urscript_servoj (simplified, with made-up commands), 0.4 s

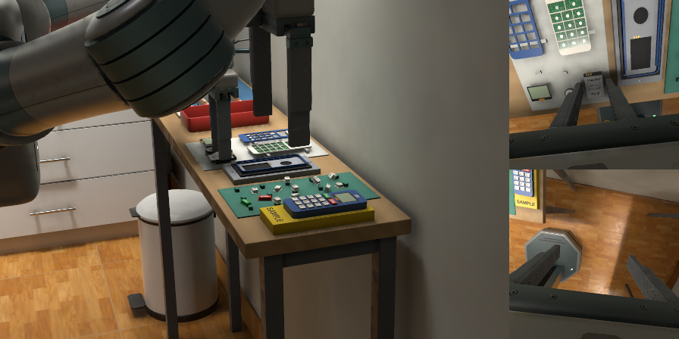R joints 131 67 -100 124 -61 104 -121, 417 -362 255, 0 0 -100, 0 -100 0, 128. L joints 96 49 -99 125 -89 84 -105, 491 223 27, 0 -1 -100, -2 -100 1, 44. Torso joints 599. Camera 92 -1325 555, 27 90 -34, 95 -30 -3
right: servoj([2.2924, 1.1737, -1.7494, 2.1555, -1.0645, 1.8197, -2.1195])
right: rq_move(0)
left: servoj([1.6755, 0.8552, -1.7193, 2.1864, -1.5569, 1.4680, -1.8339])
left: rq_move(166)
set_torso([0.599])

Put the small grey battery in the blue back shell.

left: servoj([1.6686, 0.8539, -1.7220, 2.1862, -1.5649, 1.4639, -1.8322])
